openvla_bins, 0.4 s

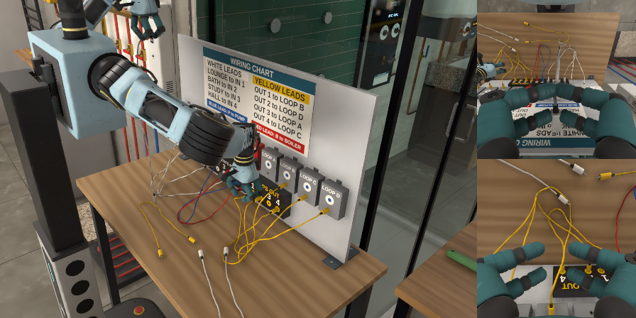R 18 121 1183, 2 86 51, -62 -39 68, 25, tips 19 -20 109, 19 21 109, -19 20 109, -19 -20 109. L -269 -351 1162, 3 86 51, -62 -39 68, 0, tips 19 4 109, 19 -7 108, -19 -12 107, -19 11 107. Base. Camera 884, 1 -87 -49

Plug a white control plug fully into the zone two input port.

128 128 128 128 128 128 57 128 128 128 128 128 128 128 128 128 128 128 128 104 115 155 111 134 117 0 128 128 128 128 128 128 128 128 128 128 128 128 128 128 128
